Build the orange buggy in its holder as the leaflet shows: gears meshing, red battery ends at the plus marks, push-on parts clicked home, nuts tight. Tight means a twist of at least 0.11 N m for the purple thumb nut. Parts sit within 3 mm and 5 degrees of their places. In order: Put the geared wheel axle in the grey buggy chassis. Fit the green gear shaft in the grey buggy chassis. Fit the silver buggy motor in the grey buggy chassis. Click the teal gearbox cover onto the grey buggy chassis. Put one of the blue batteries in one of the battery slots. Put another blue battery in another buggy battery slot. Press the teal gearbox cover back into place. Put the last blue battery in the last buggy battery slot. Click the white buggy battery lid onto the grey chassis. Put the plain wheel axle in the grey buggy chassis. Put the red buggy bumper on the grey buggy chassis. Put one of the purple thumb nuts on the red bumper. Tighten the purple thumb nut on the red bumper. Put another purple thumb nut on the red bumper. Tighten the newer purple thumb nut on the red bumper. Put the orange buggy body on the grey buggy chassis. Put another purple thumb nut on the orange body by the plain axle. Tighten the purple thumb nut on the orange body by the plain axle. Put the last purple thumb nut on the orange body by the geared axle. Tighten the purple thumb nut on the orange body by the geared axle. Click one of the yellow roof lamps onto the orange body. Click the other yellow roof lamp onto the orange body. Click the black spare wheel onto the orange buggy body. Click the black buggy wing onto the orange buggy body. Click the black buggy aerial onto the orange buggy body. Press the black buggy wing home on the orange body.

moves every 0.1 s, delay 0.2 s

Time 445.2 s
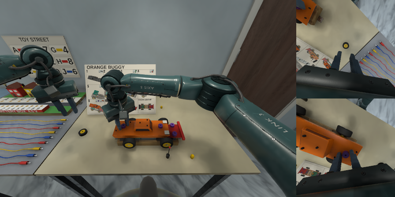C535 R473589321501600499429500430026e546537309 L419571324500600500410500456027e373533268 E500535

R500500500
R500500500500505500485
R500500500500525500500
R500500500500547500500
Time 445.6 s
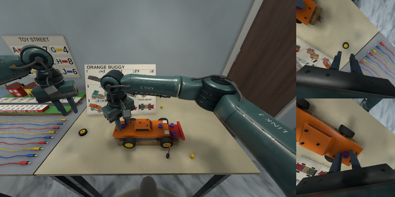C535 R473589321501600500428500431026e546537309 L419571324500600500410500456027e373533268 E500535

R500500500500558500500
R500500500500561500500
R500500500500561500500
R500500500500561500500
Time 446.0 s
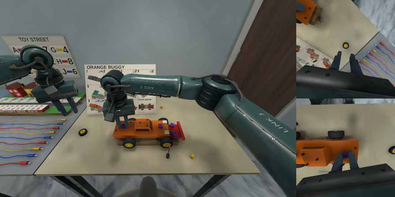C535 R473589321500600499400500501019e546536309 L419571324500600500410500456027e373533268 E500535

R500500500500560500500
R500500500500560499500
R500500500500561499500
R500500500500561500500
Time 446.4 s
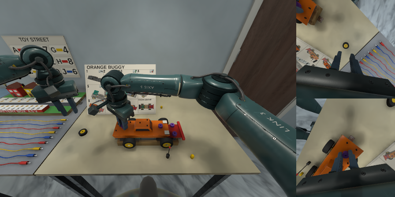C535 R473589321500600499438501579019e546535309 L419571324500600500410500456027e373533268 E500535

R500500500500560500500
R500500500500560500500
R500500500500561500500e500492499
R500500500500561499500
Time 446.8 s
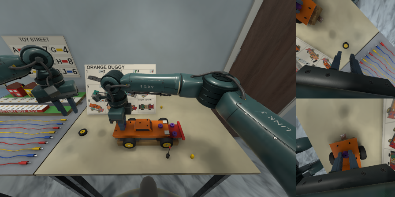C535 R473589321500600499533501594019e546534309 L419571324500600500410500456027e373533268 E500535

R500500500500560499500
R500500500500560500500
R500500500501560500500
R500500500501561500500
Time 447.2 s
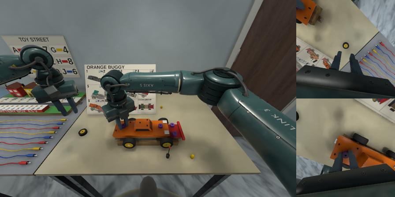C535 R473589321500600499594500533019e546531308 L419571324500600500410500456027e373533268 E500535

R500500500500561500500
R500500500500561500500
R500500500500560499500
R500500500500560500500
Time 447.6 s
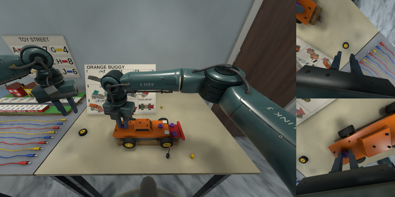C535 R473589321500600500585499447019e546528308 L419571324500600500410500456027e373533268 E500535

R500500500500561500500
R500500500500557500500
R500500500500536500500
R500500500500509500510
